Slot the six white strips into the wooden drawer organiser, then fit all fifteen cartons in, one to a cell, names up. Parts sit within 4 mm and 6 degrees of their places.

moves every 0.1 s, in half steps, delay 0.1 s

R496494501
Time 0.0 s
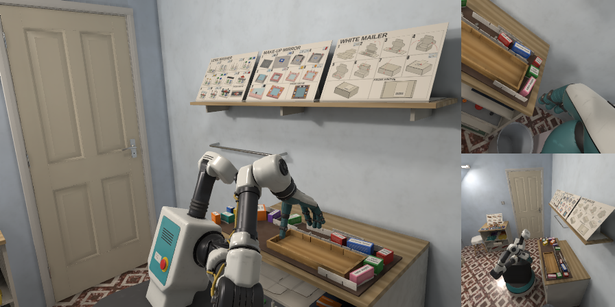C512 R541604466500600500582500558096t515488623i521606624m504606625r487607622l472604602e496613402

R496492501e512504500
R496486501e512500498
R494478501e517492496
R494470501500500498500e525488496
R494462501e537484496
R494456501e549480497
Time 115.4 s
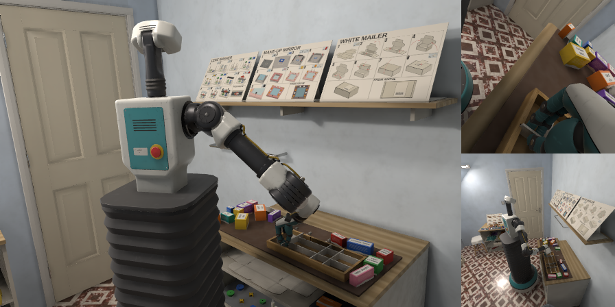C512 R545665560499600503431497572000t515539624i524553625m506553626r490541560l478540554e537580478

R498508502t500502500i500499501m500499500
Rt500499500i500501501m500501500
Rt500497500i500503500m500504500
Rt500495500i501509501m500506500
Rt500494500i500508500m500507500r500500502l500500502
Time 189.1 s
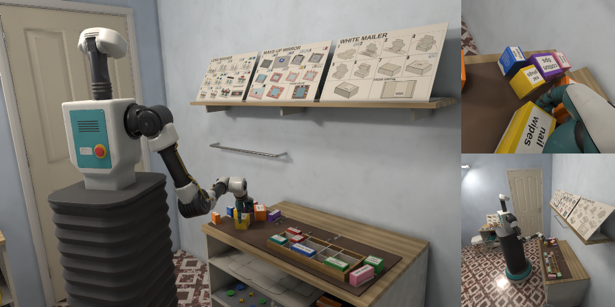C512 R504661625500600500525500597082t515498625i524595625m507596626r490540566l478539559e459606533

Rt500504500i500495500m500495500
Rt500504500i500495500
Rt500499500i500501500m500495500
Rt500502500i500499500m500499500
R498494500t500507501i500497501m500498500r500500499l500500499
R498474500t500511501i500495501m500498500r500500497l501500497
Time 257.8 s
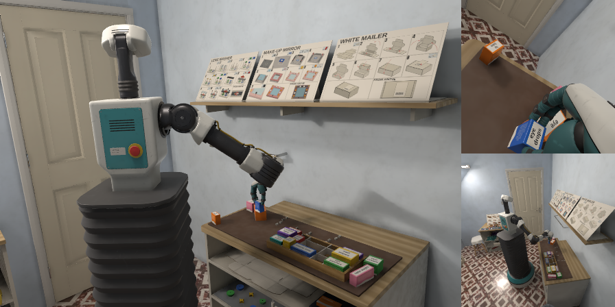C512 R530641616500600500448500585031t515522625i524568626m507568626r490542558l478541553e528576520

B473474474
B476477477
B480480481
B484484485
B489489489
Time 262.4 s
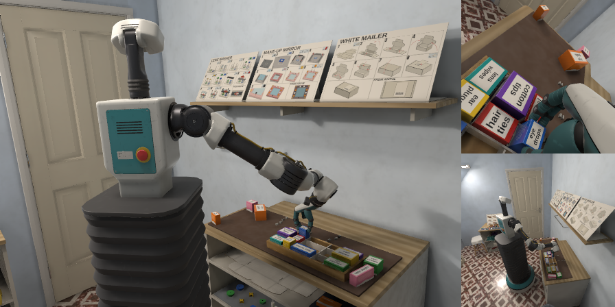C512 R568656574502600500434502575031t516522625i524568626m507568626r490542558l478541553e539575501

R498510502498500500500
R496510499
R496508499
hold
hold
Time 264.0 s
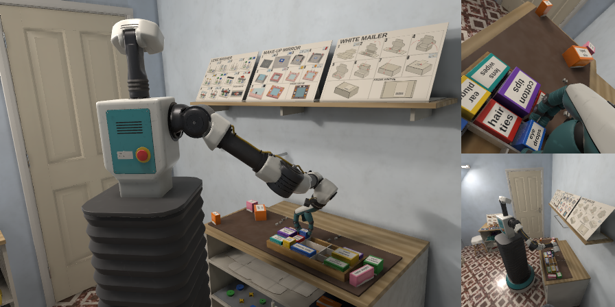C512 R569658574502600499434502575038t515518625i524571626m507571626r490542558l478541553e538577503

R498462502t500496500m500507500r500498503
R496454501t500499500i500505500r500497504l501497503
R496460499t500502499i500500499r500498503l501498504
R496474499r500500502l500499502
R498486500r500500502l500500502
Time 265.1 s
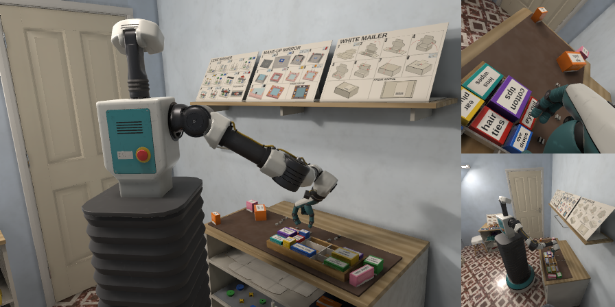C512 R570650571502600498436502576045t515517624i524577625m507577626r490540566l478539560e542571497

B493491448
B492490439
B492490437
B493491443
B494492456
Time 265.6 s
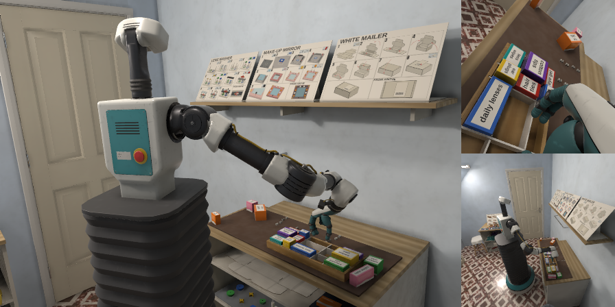C512 R582651539501600498451502587045t515517624i524577625m507577626r490540566l478539560e540571469

B496495474
hold
hold
hold
R508498501500510500500t500502500m499498499 B500500500
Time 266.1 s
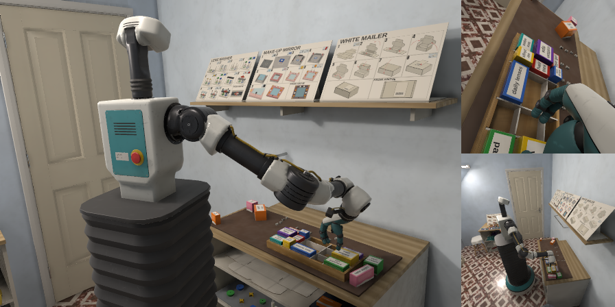C512 R584650528502600498456502590045t515517624i524577625m507577626r490540566l478539560e539571463

R518498499500522500500t500506500i499498500m499496499r500500498l501500498
R529496498500534500500t500502500i499500500m500498499r499500500l501500500
R530496501500540500500t500505499i499497500m500497499r500500498l500500498
R530496503500544500500t499499500i500499500m500501500r500500501l500500501
R528496502500544498500m500501501
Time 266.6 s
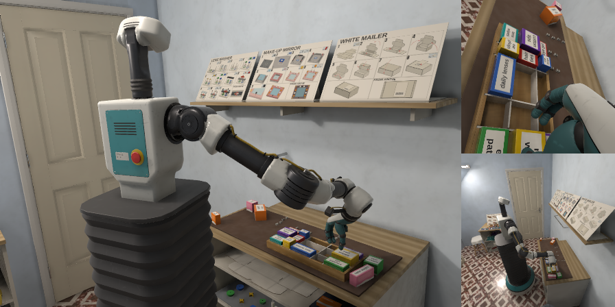C512 R590650527501600498477502597038t516521624i523575625m506573624r490540565l479539559e539570461

R526496502500544498500
R524498500500544498500
R524498502502544500500
R522498499500544498500
R520496501500544498500
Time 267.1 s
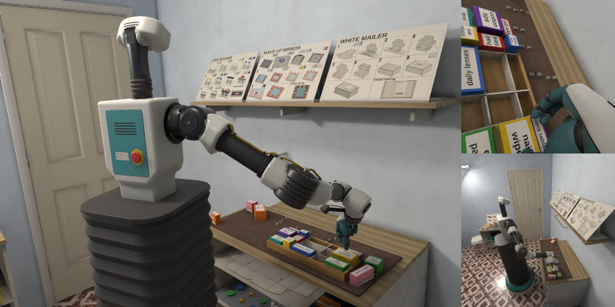C512 R597650527500600498513502599040t515520624i523575625m506575625r490540566l479539560e538569458

R516498498500544498500
R516498500502544500500
R514498498500544500500
R512498498500546500500
R510498498500546498500
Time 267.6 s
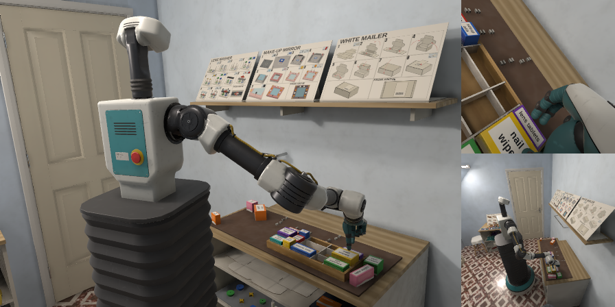C512 R601651527500600498547502588040t515520624i523575625m506575625r490540566l479539560e535572456

R510498498500544498500
R510496498500544498500
R509496495500544500500
R507498495500546500500
R507498493500544500500
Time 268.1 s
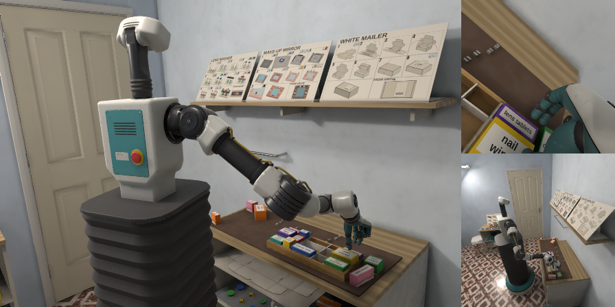C512 R604651525499600499575501566040t515520624i523575625m506575625r490540566l479539560e531577456

R507498493500544498500
R505498493500544498500
R503498492500544498500
R502498490500544500500
R502498488500544500500
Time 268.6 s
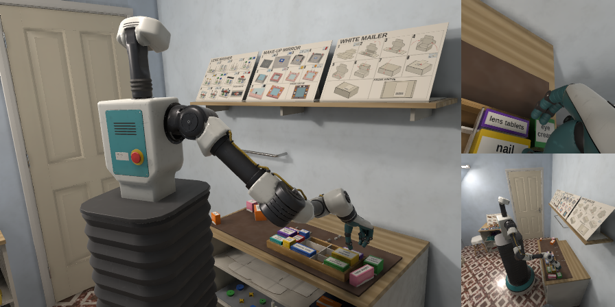C512 R606651524499600499594501535040t515520624i523575625m506575625r490540566l479539560e528582459

R502500488500544500500
R502498488500544498500
R502498488500544500500
R500498486498544500500
R500498486498544500500
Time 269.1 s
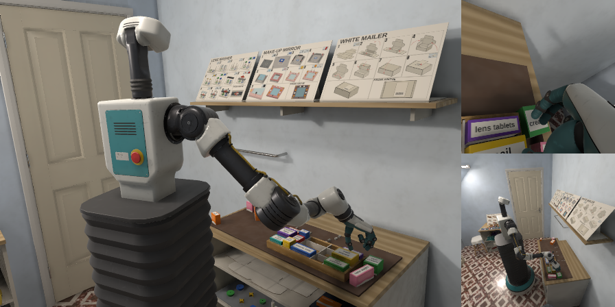C512 R606651521499600500600501500040t515520624i523575625m506575625r490540566l479539560e526587464

R498498484498544500500
R499496482500544498500
R499496482500544498500
R499498482500544500500
R499498482500544500500
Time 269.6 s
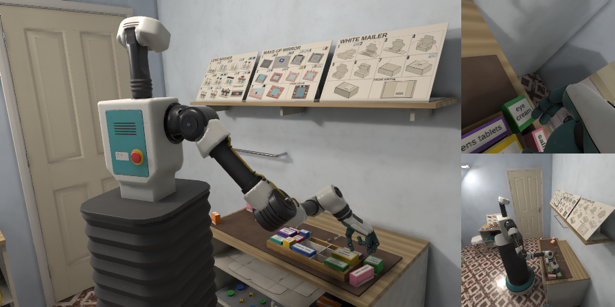C512 R607651516500600500593500464040t515520624i523575625m506575625r490540566l479539560e525590470

R497498479498544500500
R498496475498544500500
R498496475500544500500
R498498473500544500500
R498504475500544500500
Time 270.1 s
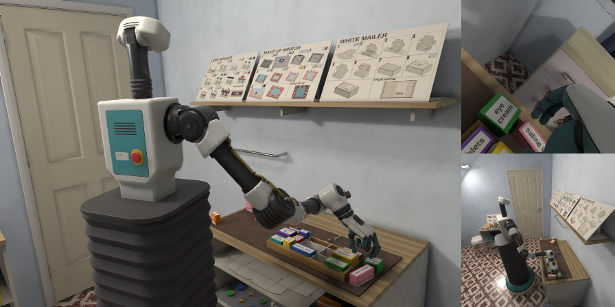C512 R606652511500600500575500434040t515520624i523575625m506575625r490540566l479539560e526591476

R498510475498540500500
R497522479498532500500
R496530483498522500500
R497524491500512500500
hold
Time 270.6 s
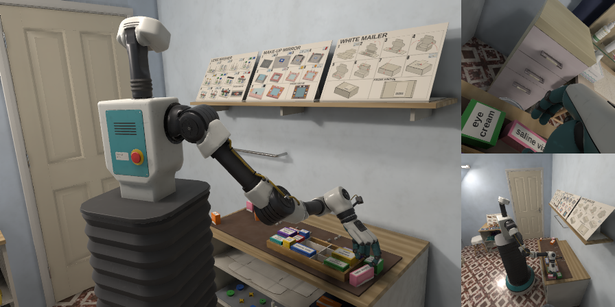C512 R606657506500600500555500416040t515520624i523575625m506575625r490540566l479539560e526592483

hold
R498496500
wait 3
R498496500
R498496498
hold
hold
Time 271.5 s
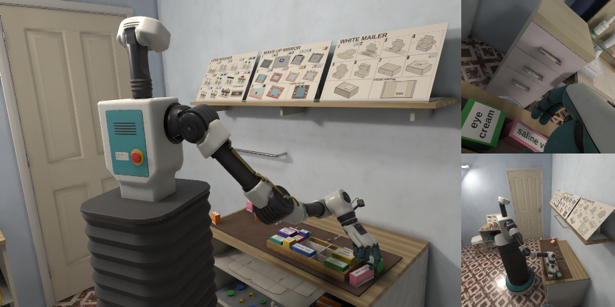C512 R606658505500600500554500416040t515520624i523575625m506575625r490540566l479539560e526591483

hold
R498508502500500498500
R498522500
R498532500
R498528500t500504501i500496501m500495500
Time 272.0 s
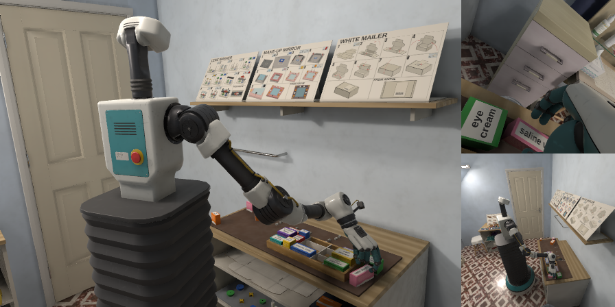C512 R607661505500600500554500416040t515520624i523575625m506575625r490540566l479539560e525592485

R498518502
R498506502t500504500i500496500m500494500
Rt500506500i500494500m500494500
Rt500506500i500494500m500495500
Rt500505500i500495500m500494500
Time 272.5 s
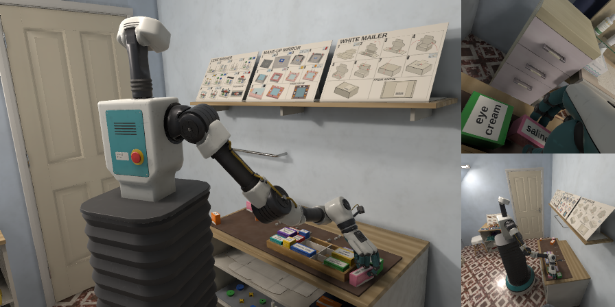C512 R607664506500600500554500416026t515526625i524567626m506567626r490540566l479539560e525593488

Rt500500499i500496500m500499500
Rt500506498i500497499m500497498l500500499
R498494500t501511497i500496498m500496497r500500497l500500497
R498472500m500496498l501500497
R498444500r500500497
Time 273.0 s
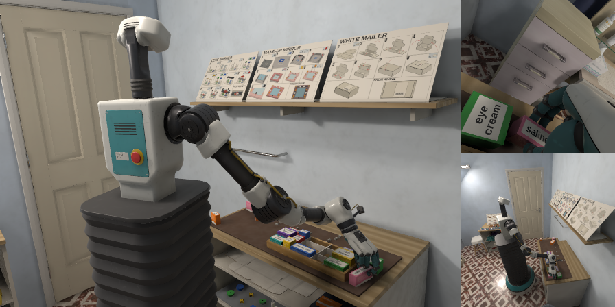C512 R606663505500600500554500416024t515527624i524566625m507566625r490540564l479539557e525593487

R498420500t501509498r500500497l501501497
R496414499
R496420499
R498434502r500500497l500500498
R498460502
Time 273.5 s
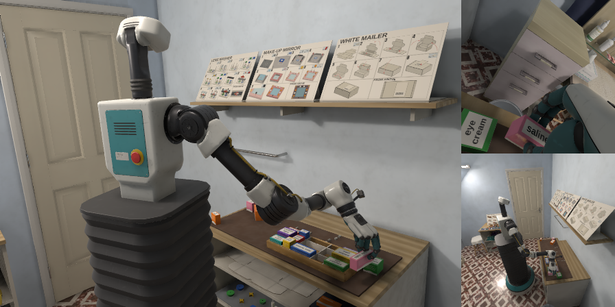C512 R606645505501600500554500416024t515527624i524566625m507566625r490540560l479540554e529588476

hold
R498494500r500501498l500501498
hold
hold
Rr499501499l500501499 B499499502
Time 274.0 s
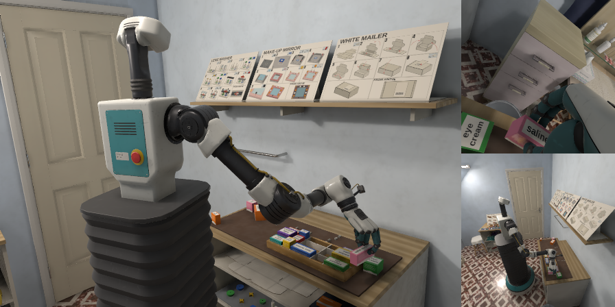C512 R606644505500600500554500416024t515527624i524566625m507566625r490541557l479541551e529587475

B497495509
B494490520
Rr500502499 B491484532
B487479542
B485474551
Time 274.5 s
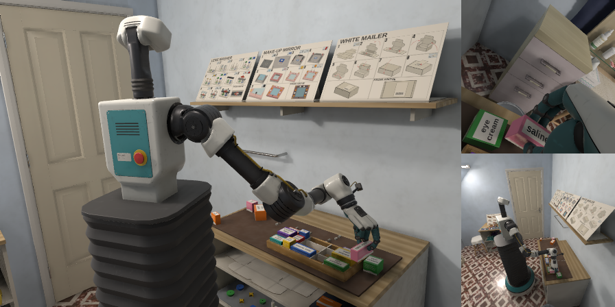C512 R610644515500600500561500420024t515527624i524566625m507566625r490543556l478542551e536587478

B483470559
B482467565
B480464571
B480463572
B480463573
